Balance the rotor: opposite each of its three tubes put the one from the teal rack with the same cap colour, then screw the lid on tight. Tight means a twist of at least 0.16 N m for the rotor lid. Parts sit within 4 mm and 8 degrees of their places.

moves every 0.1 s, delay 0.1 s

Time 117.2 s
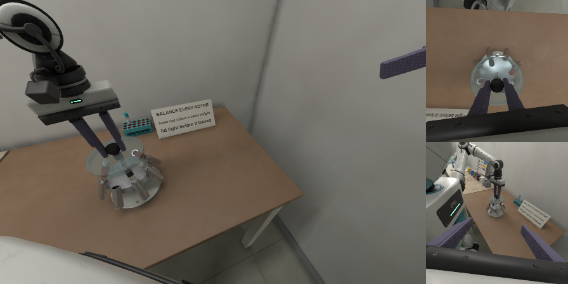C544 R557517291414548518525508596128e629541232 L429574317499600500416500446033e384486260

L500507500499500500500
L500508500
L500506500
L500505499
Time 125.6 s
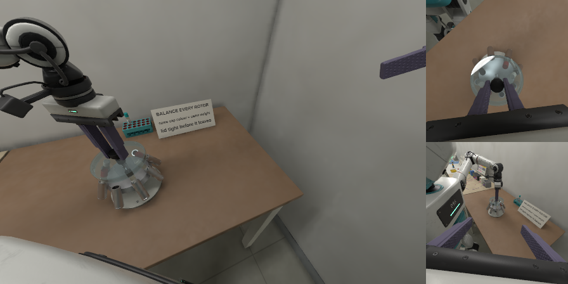C544 R557517291414548518525508596128e629541232 L429579316499600500403499522033e373505266

L500500500499553500500
L500500500500553500500
L500500500500554499500
L500500500500554500500e496512503
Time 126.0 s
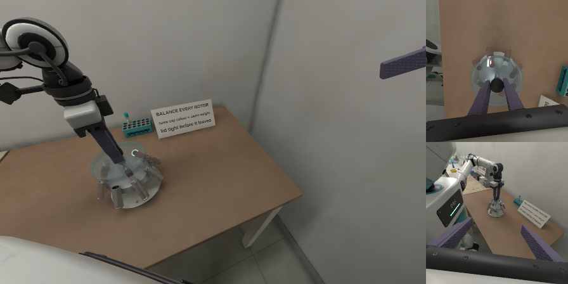C544 R557517291414548518525508596128e629541232 L428579316499600500450499587033e372509268

L500500500500553500500
L500500500499553500500
L500500500499553500500
L500500500499553500500
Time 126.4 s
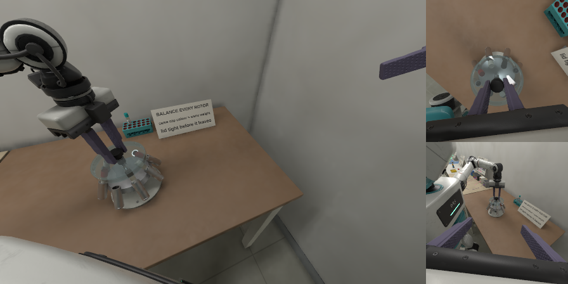C544 R557517291414548518525508596128e629541232 L429579316500600501531499595033e370514269

L500500500499553500500
L500500500500553501500
L500500500500553501500e500505503
L500500500500550501511
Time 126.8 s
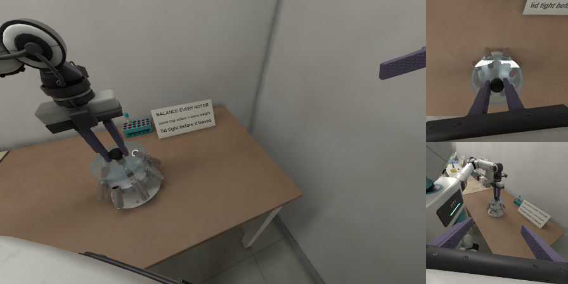C544 R557517291414548518525508596128e629541232 L429579316501600501591499542033e370516269

L500500500499532500500
L500500500500513500500
L500500500500504501500
hold
